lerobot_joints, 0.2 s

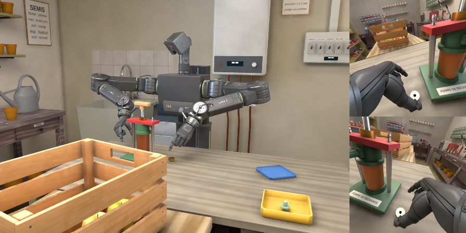R joints 100 51 -115 125 38 -48 116, 506 -90 911, 9 49 -87, 99 -13 2, 47, tips 13 0 105, 13 81 106, 5 37 61, -9 34 54, -18 33 48. L joints 99 62 -113 121 46 -41 101, 526 163 911, 10 -48 -87, -99 -16 -2, 46, tips 13 0 105, 13 -79 105, 5 -37 62, -8 -33 55, -18 -33 49. Torso joints 660. Base. Camera 1689 730 1302, -88 -43 -20, -43 90 1
{"right_j1.pos": 100.2, "right_j2.pos": 50.6, "right_j3.pos": -114.6, "right_j4.pos": 124.6, "right_j5.pos": 38.4, "right_j6.pos": -48.2, "right_j7.pos": 115.7, "right_grip.pos": 58, "right_thumb_x.pos": 12.5, "right_thumb_y.pos": -0.5, "right_thumb_z.pos": 104.7, "right_index_x.pos": 13.0, "right_index_y.pos": 80.8, "right_index_z.pos": 105.8, "right_middle_x.pos": 5.3, "right_middle_y.pos": 36.8, "right_middle_z.pos": 61.1, "right_ring_x.pos": -8.6, "right_ring_y.pos": 34.1, "right_ring_z.pos": 53.7, "right_little_x.pos": -17.9, "right_little_y.pos": 32.5, "right_little_z.pos": 48.5, "left_j1.pos": 99.5, "left_j2.pos": 61.7, "left_j3.pos": -113.4, "left_j4.pos": 120.8, "left_j5.pos": 46.0, "left_j6.pos": -41.1, "left_j7.pos": 100.8, "left_grip.pos": 57, "left_thumb_x.pos": 13.0, "left_thumb_y.pos": 0.5, "left_thumb_z.pos": 104.6, "left_index_x.pos": 12.8, "left_index_y.pos": -78.8, "left_index_z.pos": 105.5, "left_middle_x.pos": 5.2, "left_middle_y.pos": -36.6, "left_middle_z.pos": 61.7, "left_ring_x.pos": -7.9, "left_ring_y.pos": -33.4, "left_ring_z.pos": 54.8, "left_little_x.pos": -18.3, "left_little_y.pos": -33.4, "left_little_z.pos": 48.6, "t1.pos": 660.0, "forward.pos": 0.0, "left.pos": 0.0, "turn_left.pos": 0.0}

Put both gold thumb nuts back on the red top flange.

{"right_j1.pos": 95.0, "right_j2.pos": 50.5, "right_j3.pos": -115.2, "right_j4.pos": 123.7, "right_j5.pos": 31.3, "right_j6.pos": -47.1, "right_j7.pos": 118.8, "right_grip.pos": 56, "right_thumb_x.pos": 12.6, "right_thumb_y.pos": -0.7, "right_thumb_z.pos": 104.7, "right_index_x.pos": 13.0, "right_index_y.pos": 78.5, "right_index_z.pos": 105.6, "right_middle_x.pos": 5.3, "right_middle_y.pos": 36.9, "right_middle_z.pos": 61.7, "right_ring_x.pos": -8.6, "right_ring_y.pos": 33.8, "right_ring_z.pos": 55.3, "right_little_x.pos": -17.9, "right_little_y.pos": 32.5, "right_little_z.pos": 49.5, "left_j1.pos": 95.3, "left_j2.pos": 61.2, "left_j3.pos": -115.2, "left_j4.pos": 120.4, "left_j5.pos": 37.1, "left_j6.pos": -39.8, "left_j7.pos": 107.7, "left_grip.pos": 57, "left_thumb_x.pos": 13.0, "left_thumb_y.pos": 0.2, "left_thumb_z.pos": 104.6, "left_index_x.pos": 12.7, "left_index_y.pos": -78.6, "left_index_z.pos": 105.5, "left_middle_x.pos": 5.2, "left_middle_y.pos": -36.7, "left_middle_z.pos": 61.8, "left_ring_x.pos": -7.9, "left_ring_y.pos": -33.5, "left_ring_z.pos": 55.4, "left_little_x.pos": -17.3, "left_little_y.pos": -32.5, "left_little_z.pos": 50.0, "t1.pos": 659.2, "forward.pos": -0.1, "left.pos": 0.0, "turn_left.pos": 0.0}
